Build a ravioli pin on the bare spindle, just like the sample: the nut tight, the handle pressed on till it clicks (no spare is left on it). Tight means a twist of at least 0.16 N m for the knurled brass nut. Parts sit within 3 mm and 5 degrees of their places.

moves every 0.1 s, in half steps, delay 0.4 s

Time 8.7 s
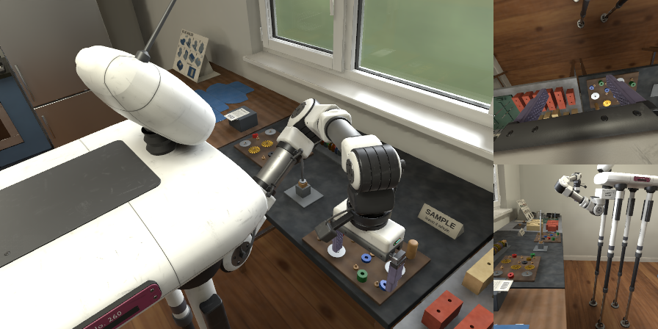C535 R540640352500600499440500580110e531608439

hold
B500501500
B499505499
B499510497
B498515496
B498519495
B497524494
B497528492
B496532491
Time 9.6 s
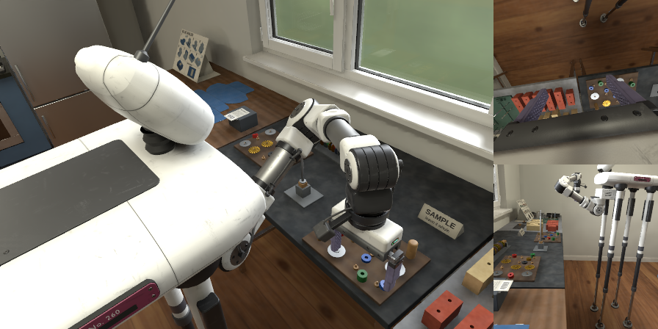C535 R539640352500600499441500581110e530608440

B496535490
B495538490
B495540489
B495542489
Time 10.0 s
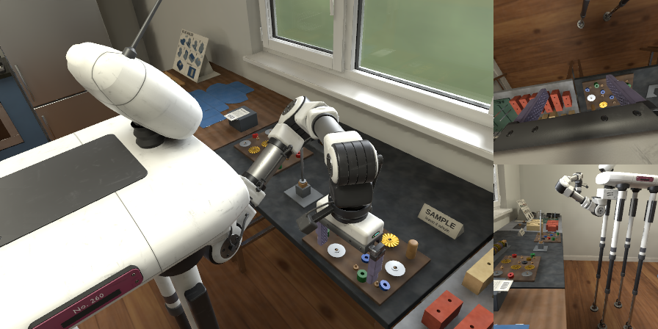C535 R532640358500600499442500582110e525608445

B495543488
B495544488
B495545488
B495545488
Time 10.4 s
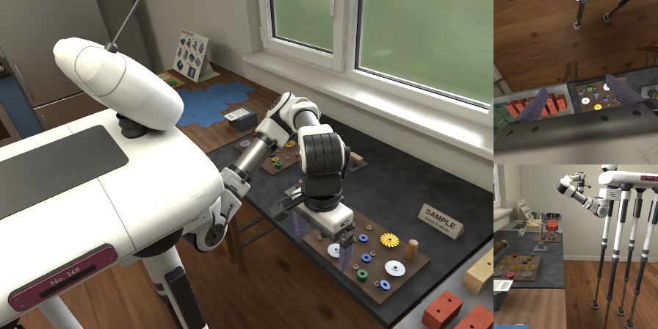C535 R522640366500600499445500583110e517608453

B495544488
B495543488
B495541489
B496538489
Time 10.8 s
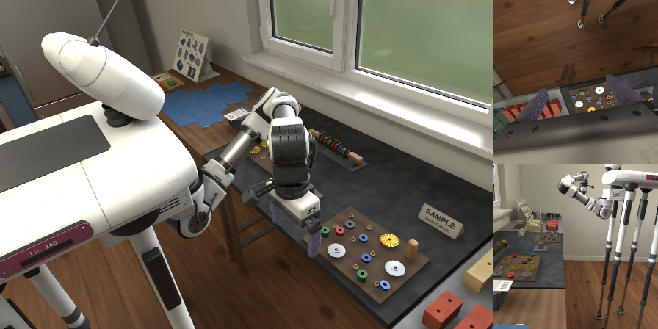C535 R510640376500600499448500585110e508608463

B496535490
B496532491
B496528493
B497524494
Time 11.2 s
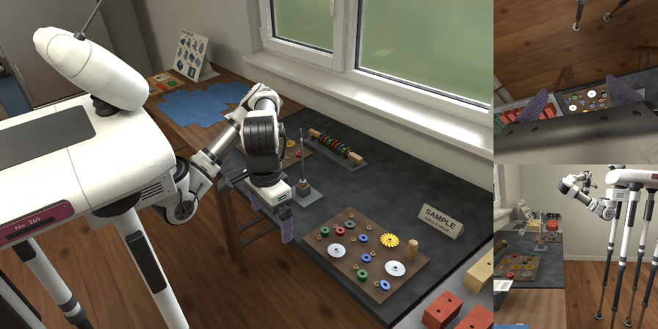C535 R498640387500600499451500587110e499608474

B498520495
B498516495
B499511497
B499506498
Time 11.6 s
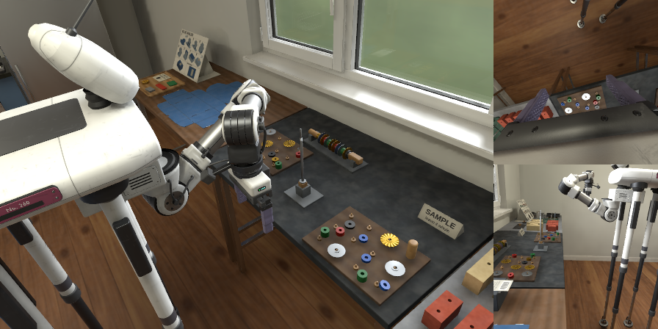C535 R489640395500600499453501588110e493608482

hold
hold
hold
hold
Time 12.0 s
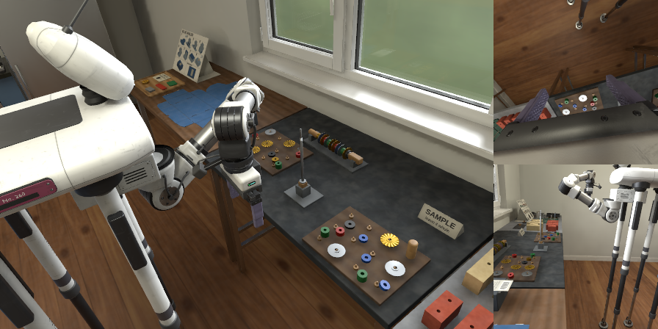C535 R485640399500600499454501589110e490608486

hold
R500500500500456500460e482480506
R500500500500412500460e482480506
R500500500500392500460e496494501
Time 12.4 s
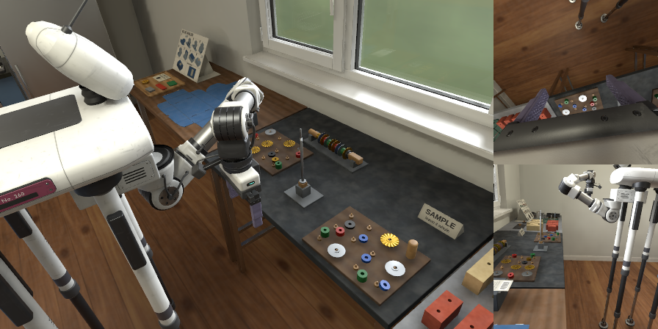C535 R485640399500600499454500589110e490608486

R500500500500390500460e502502500
R500500500500390500460e500500500
R500500500500390500467e502502500
R500500500500390500500e500500500
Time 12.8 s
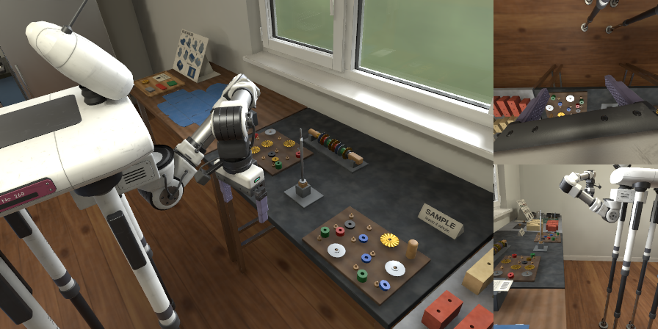C535 R485640399500600499423500564099e488606487

R502502500500396500500e500502502
R513508507497428495500e506518510
R525518516496462491500e503526521
R537528525495474487500
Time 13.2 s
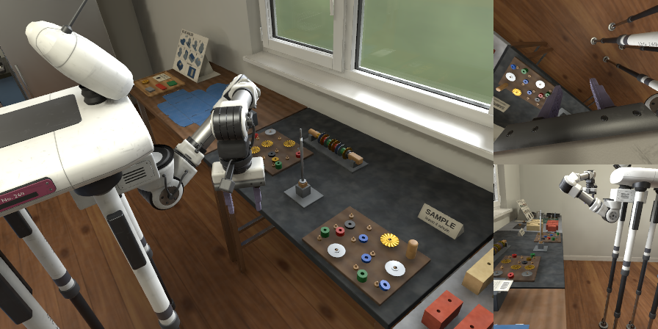C535 R485640399500600499401500489046e488606487

R549536530493472484500
R554538533492470482500
R555540535492470480500
R555540535493468478500
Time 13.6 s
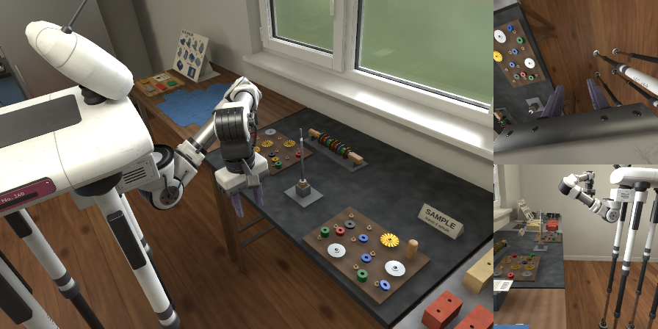C535 R489643401504600498416502446044e488609489

R555540535490468479500
R555538535490468479500
R555538535492468480500e476518531
R555538535492468480500
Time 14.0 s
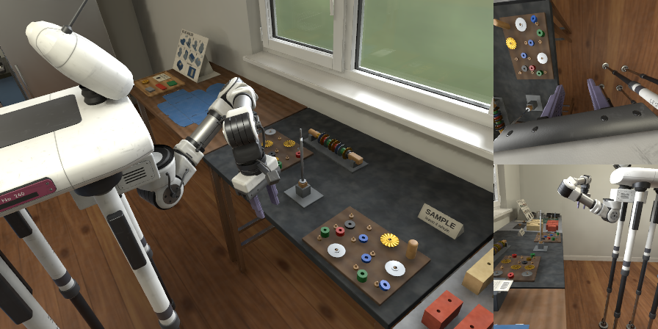C535 R500651408518598495431509428044e483612499

R555538535492468480500
R555538537492468480500
R555538537492468480500
R555538537492468480500
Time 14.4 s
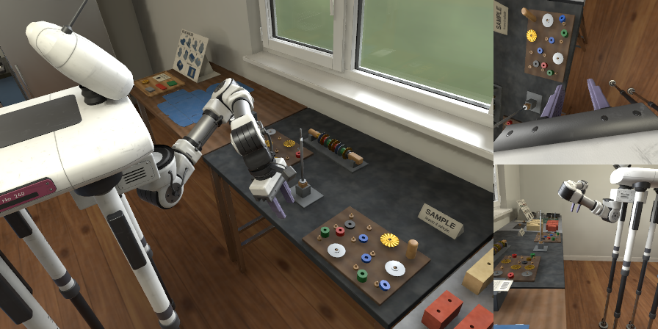C535 R512659416534594495452513413044e477616507

R555538537492468480500
R555538539492468480500
R555536539492468480500
R553536539493468478500
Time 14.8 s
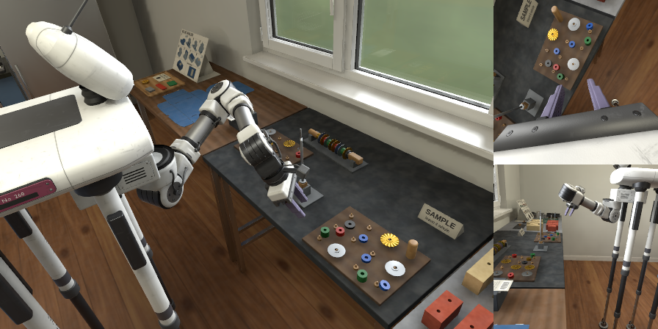C535 R524668424547588500475513404044e473618511

R553538537492468480500
R551536536492468480500
R548532534492470482500
R537526527495478487500
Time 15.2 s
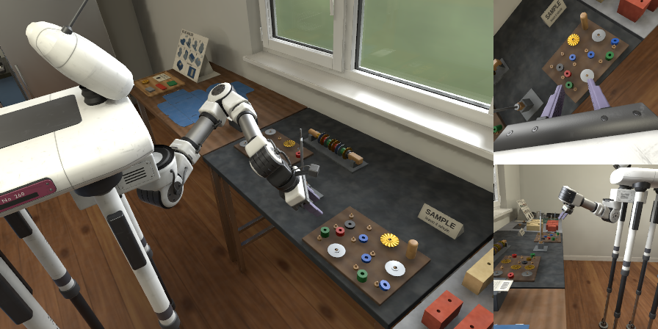C535 R535676432559581507500509400044e472622513

R526518520496484489500
R514508511
hold
hold
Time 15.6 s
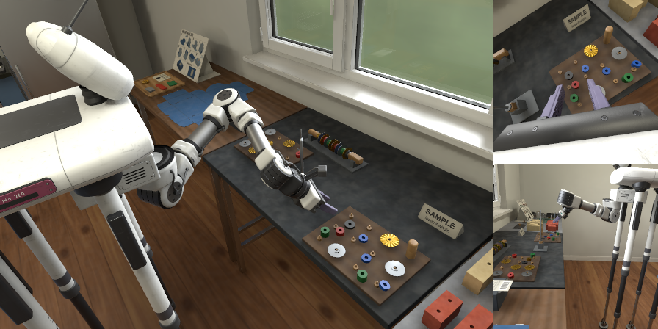C535 R546683439566573517523502403044e474627514

hold
R512518509
R526536520
R544554533
R555566539
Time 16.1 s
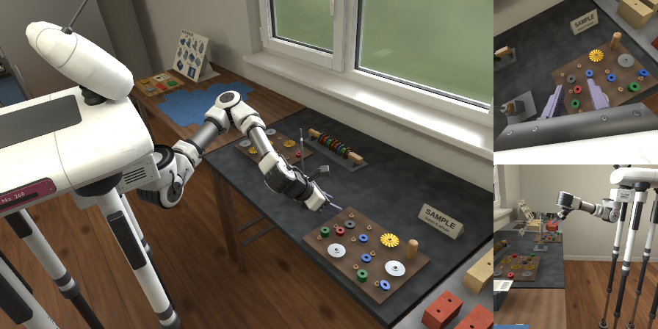C535 R548685441568571519528500404044e476629514

R556572542
R552568541
R542552532
R530536523
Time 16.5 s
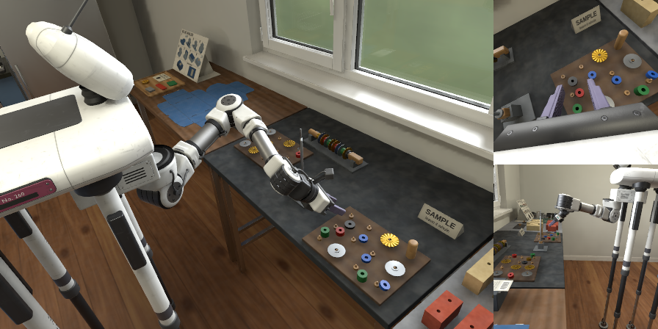C535 R554691445568571519527500404044e476633515

R514518509
R505506503
hold
hold
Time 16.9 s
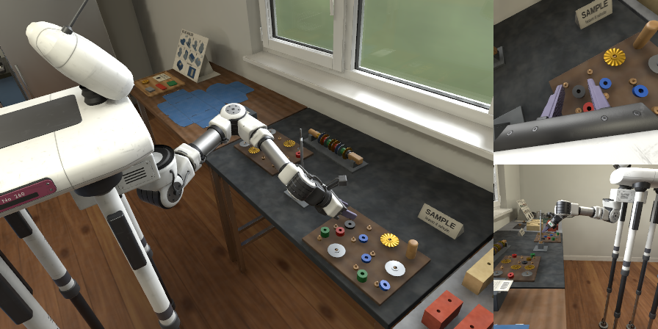C535 R564705453568571520528500404044e476642516

R499516498
R499534496
R499544496
R499540496e507520496
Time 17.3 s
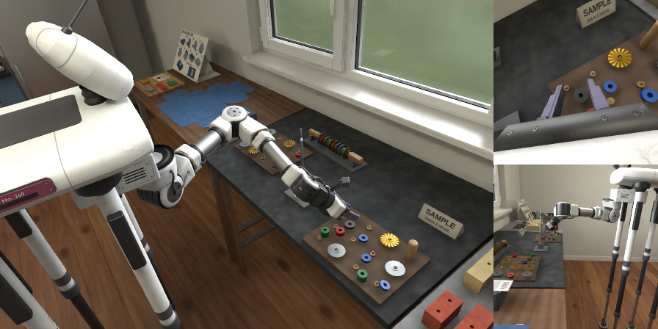C535 R566707455568571519527500404044e476644516

R499536498
R500530500
R500520500
R500506500
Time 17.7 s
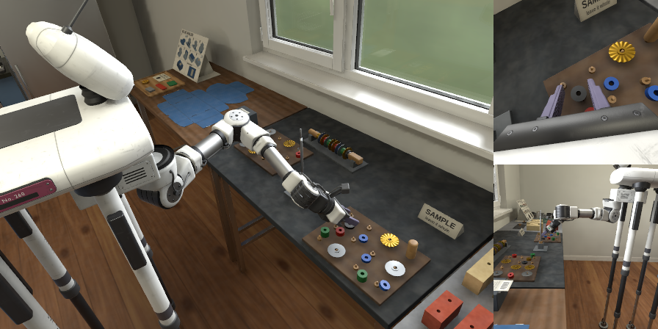C535 R566714454568571519527500404044e477648516

hold
R500500500500500500484
R500500500
hold
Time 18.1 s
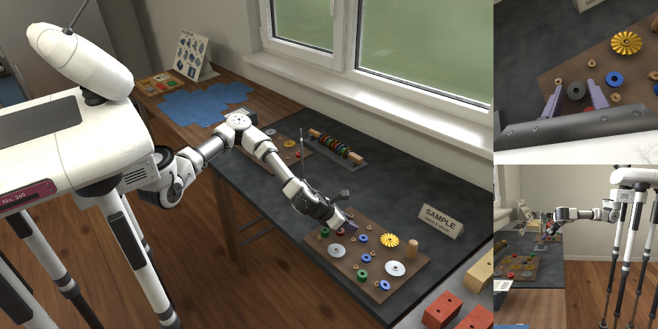C535 R566720454568571519527500404044e478651515

hold
hold
hold
R500496500500500500495
R500476500
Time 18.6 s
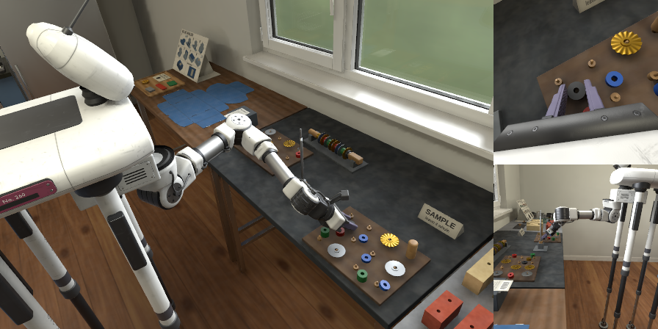C535 R566720454568571520527500404033e478651515

R498454501
R490428508e483452510
R481410518500498500500e472434514
R468406532500494500500
R458412542500492500500
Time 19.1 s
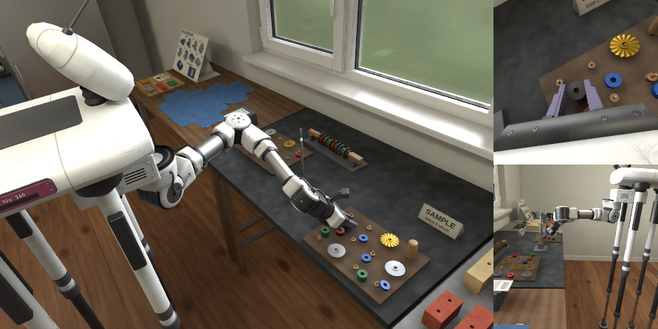C535 R566716454568570519527500404032e478650515

R453412545500492500500
R451412544500492500500
R450414546500492502500
R452414546500492502500e427446516
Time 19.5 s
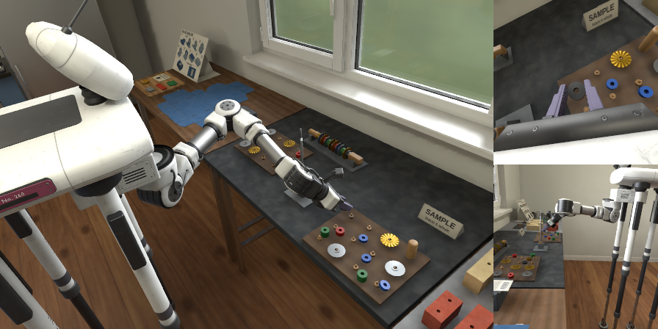C535 R561698459568570521530500405032e472639518

R452414546502492500500
R450414546502492500500
R450414546500492500500e432502519
R450414546500492500500e436510518
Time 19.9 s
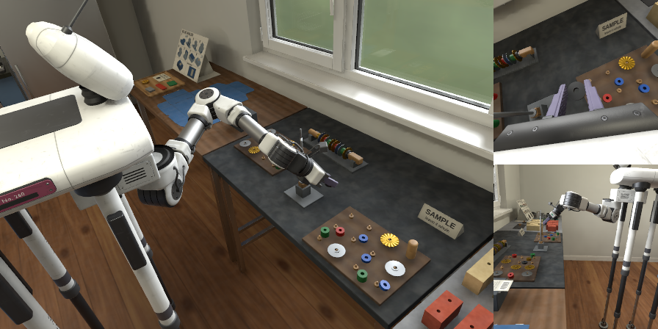C535 R551680468566571524535499406032e458628524

R451416550500490500500
R451422554500490500500
R448440564500492500500
R451460571
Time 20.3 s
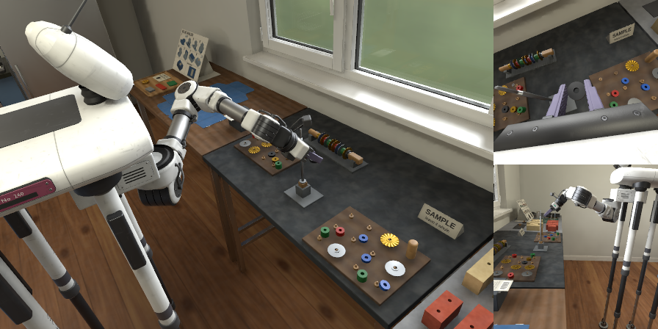C535 R540661477565571528540500408032e442621527

R463480561500496500500
R476494544
R489500522
R496502507
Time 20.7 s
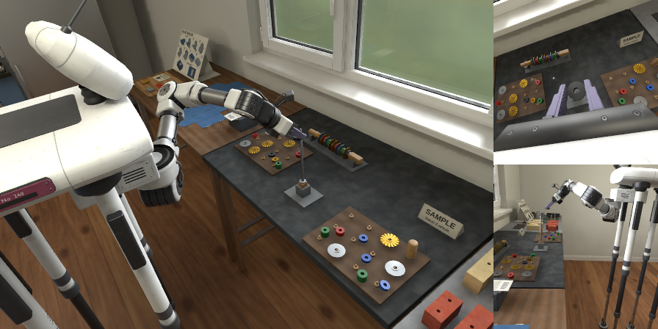C535 R529647490563571532545500411032e426621529

hold
R500500500
R504500501
R520500511
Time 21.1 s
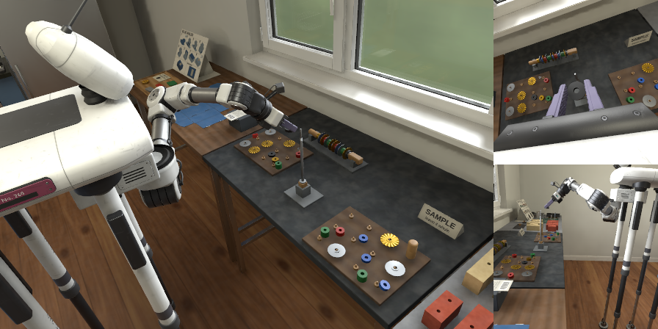C535 R525645497563571533546500411032e416624530

R539502519
R544504522
R541510518
R524518512
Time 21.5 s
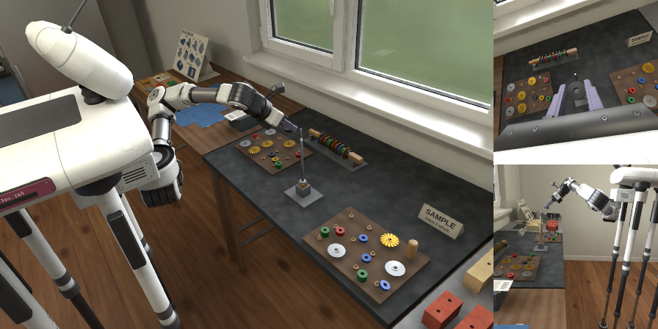C535 R525645498563571533546500411032e416624530

R509528504
R500542500
R498552500
R500562500
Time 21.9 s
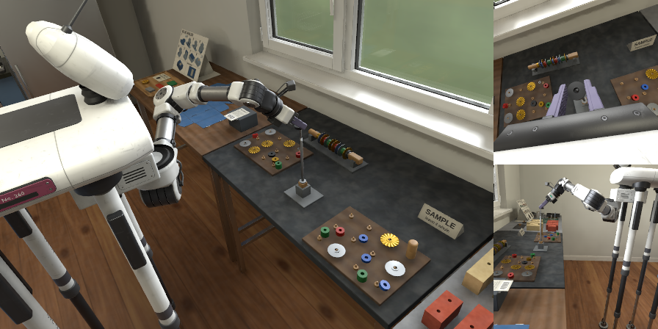C535 R534647502563571533546500411032e421624530

R500568500
R500580498
R498594500
R500600500
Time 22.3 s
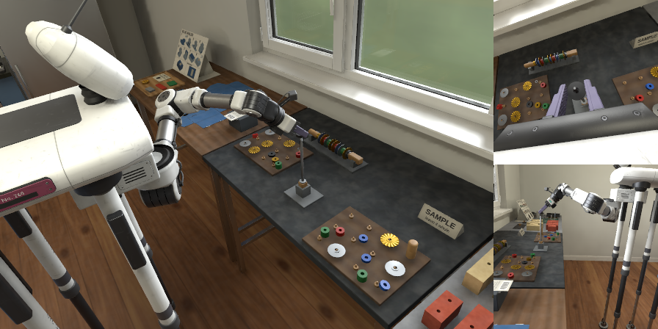C535 R534656502563571533547500411032e422628531

R500600498
R500600498
R499598498
R500584500
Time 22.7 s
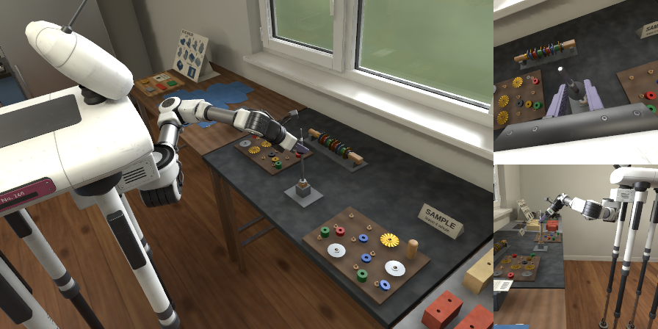C535 R534674502563571533547500411032e422637533

R500568500
R500546500e500524500
R499530498e498510501
hold
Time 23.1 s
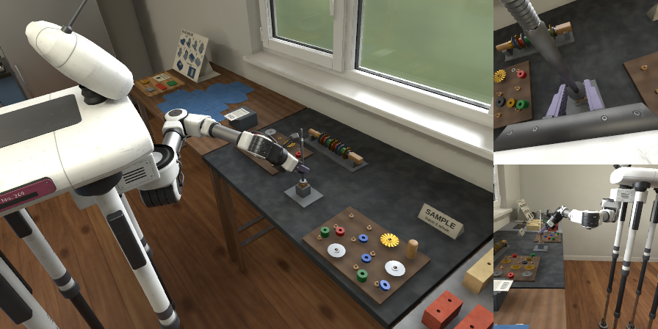C535 R534695502563571533546500411032e423649534

R500504500
R500500500
hold
R500500500500500500514
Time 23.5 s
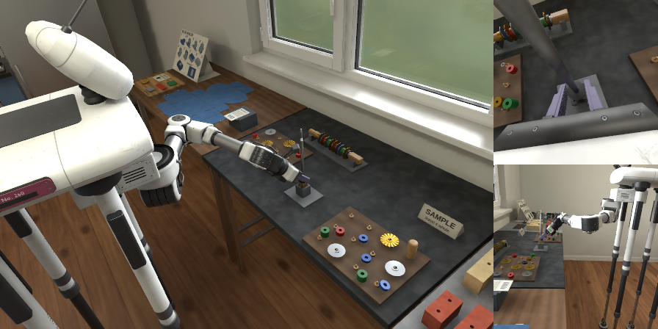C535 R534704502563571533546500411032e423655534

R500500500500500500510
hold
hold
hold
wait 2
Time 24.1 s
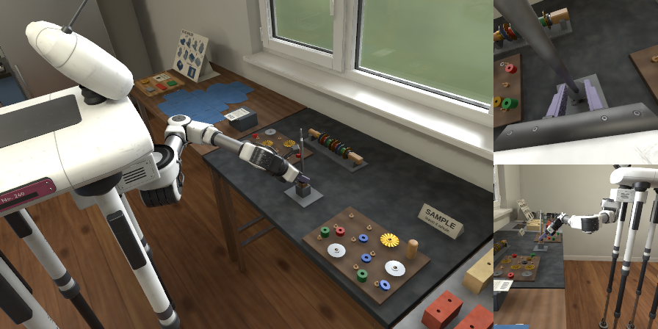C535 R534704502563571533547500411032e423655534

hold
R497500497
R480494489
R459486482500500500522
R441478490500498500500
R434476511
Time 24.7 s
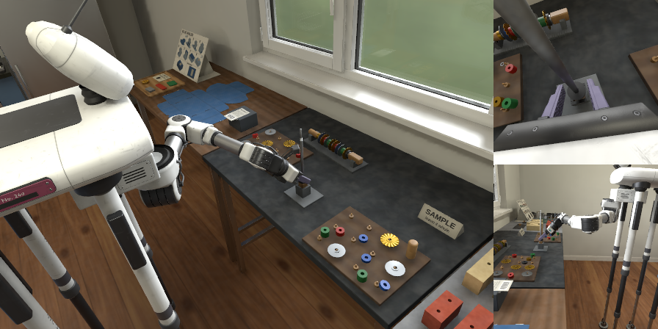C535 R534704502563571533546500411042e423655534

R457484554500494500500e424480493
R489496592500492500500e440484492
R509504611500492500500e459492493
R511506613500492500500e468496495
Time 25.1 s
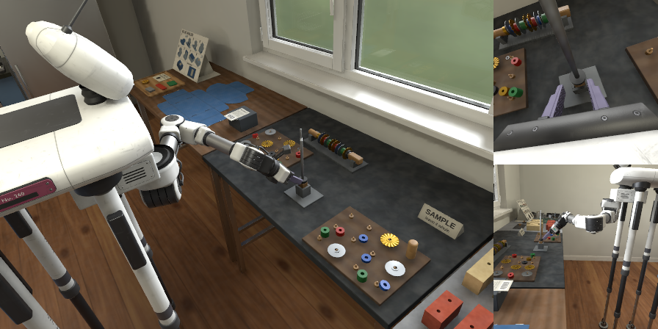C535 R525701500562571533547500412042e417654534

R511504613500492500500
R509504613500492500500
R511504613500492500500
R511504613500492500500e500490500
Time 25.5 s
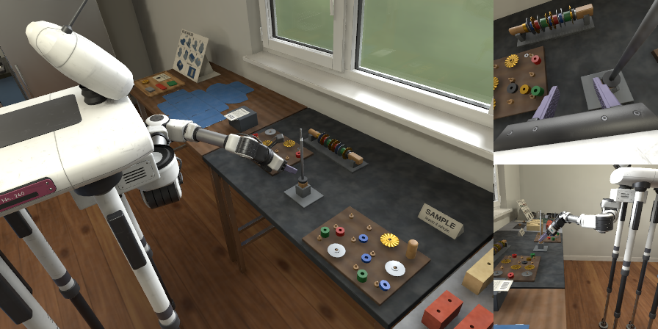C535 R522700519561571537552500414064e404651532

R509502613500492500500
R509502611500492500500
R511504611500492500500
R511506611500492500500
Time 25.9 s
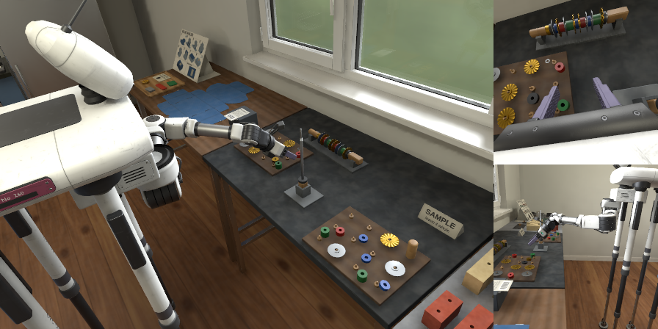C535 R525701543558571540557500418064e401651532

R509514605500492500500
R509522594502492500500
R506526573
R505522548e520508503
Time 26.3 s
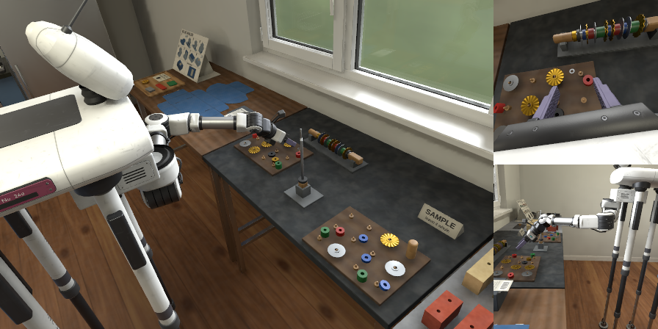C535 R527702567556571543561500421064e403649532

R501514523500498500500
hold
hold
hold
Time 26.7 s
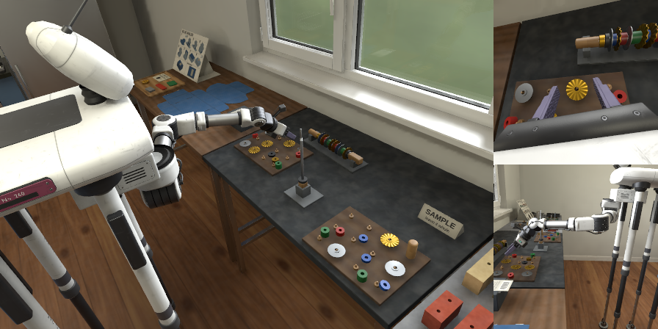C535 R528706585554571546564500424064e410652533

R506512501
R512528503
R512540503
R508540502
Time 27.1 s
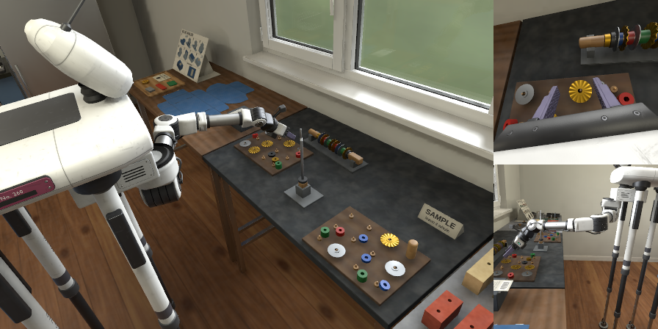C535 R529707586553571546565500424064e411653533

R502536500500500498500
R500530498
R500518500
hold
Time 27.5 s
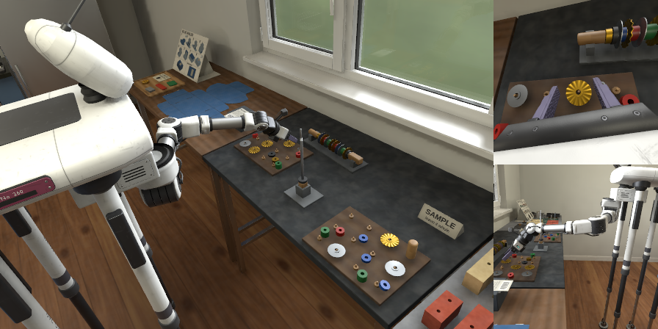C535 R530713587553571546565500424064e413656534

hold
R500500498500500500484
hold
hold
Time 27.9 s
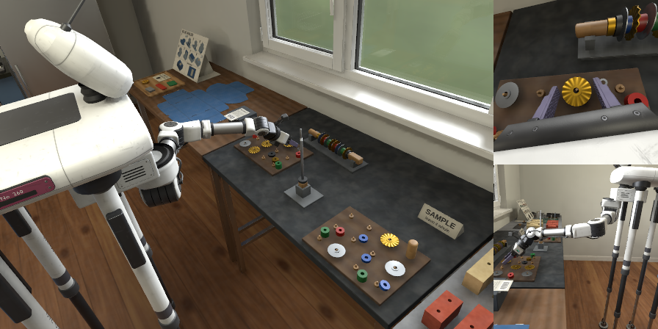C535 R531718587554571546565500424064e414660533

hold
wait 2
R498496500500500500495
R498478500
R499454498
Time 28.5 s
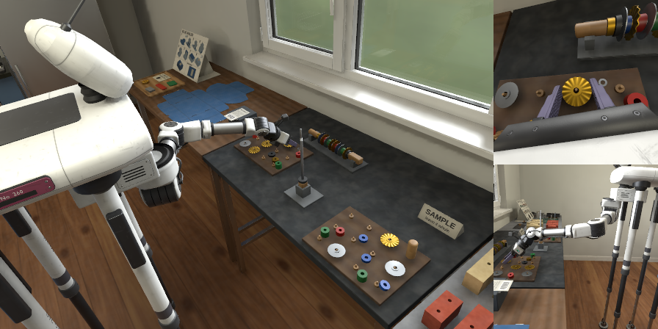C535 R531718587554571546565500424053e414660533

R497430485
R495418468500502500500e484446500
R492418445500504500500
R490428428500506502500
R490434418500508500500
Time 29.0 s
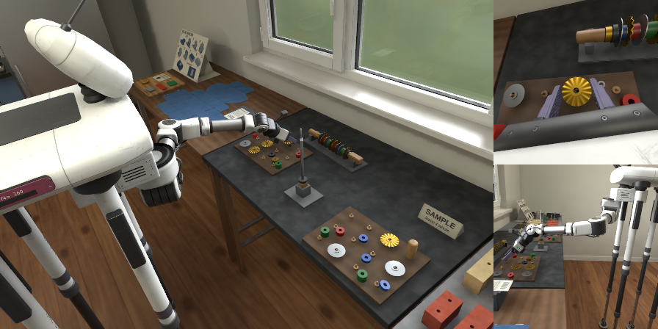C535 R530712586554570546565500424053e413657533

R489436415500508500500
R489434415500506500500
R489434413500506502500
R489436415500506502500
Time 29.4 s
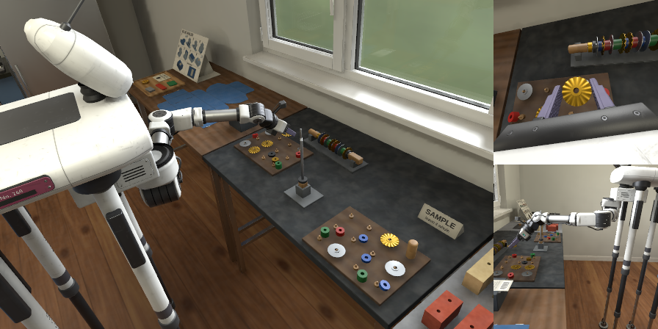C535 R529696574555571544563500422053e408647533

R489436415498506500500e484454488
R489436415498506500500e489452487
R489436415500508500500
R489434415500508500500
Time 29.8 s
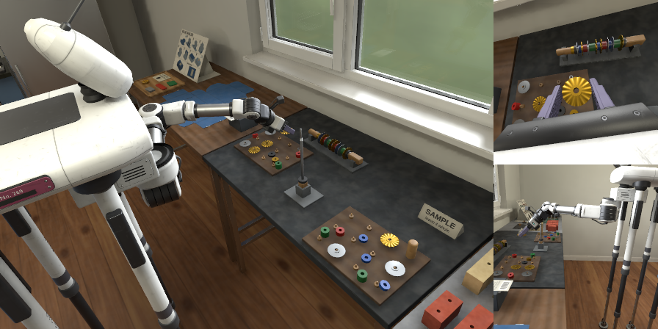C535 R526682556557571542559501419053e402639531

R489436415500506500500
R489436415500506500500
R491436416500506500500
R494438412498508500500
